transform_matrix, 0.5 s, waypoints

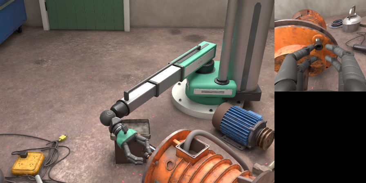R 388 892 264, -69 65 -32, 72 64 -25, 28, tips 18 -23 147, 18 22 147, -18 21 146, -18 -17 145. Camera 349 1907 1184, 6 -86 -51, -100 -6 -1
matrix: -0.038 0.723 -0.689 0.388 0.405 0.642 0.651 0.892 0.913 -0.254 -0.318 0.264; gripper: 0.028; thumb: 0.018 -0.023 0.147; index: 0.018 0.022 0.147; middle: -0.018 0.021 0.146; ring: -0.018 -0.017 0.145

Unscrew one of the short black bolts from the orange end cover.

matrix: -0.042 0.722 -0.691 0.384 0.403 0.645 0.650 0.893 0.914 -0.251 -0.318 0.265; gripper: 0.022; thumb: 0.018 -0.022 0.147; index: 0.018 0.018 0.146; middle: -0.018 0.014 0.146; ring: -0.018 -0.011 0.147
